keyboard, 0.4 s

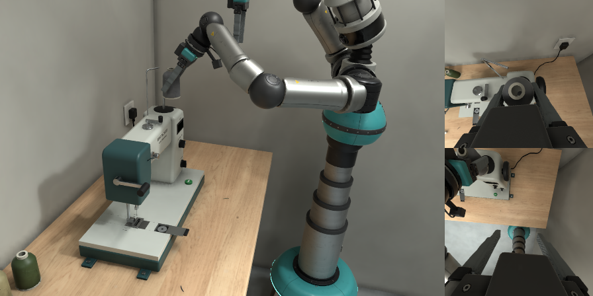R 63 188 1201, 0 100 0, 21 0 98, 80. L -147 317 1089, -54 84 9, 19 1 98, 54. Camera 1492, 3 43 90, 100 -6 0

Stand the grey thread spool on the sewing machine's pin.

L> a21 f2 w7 x10
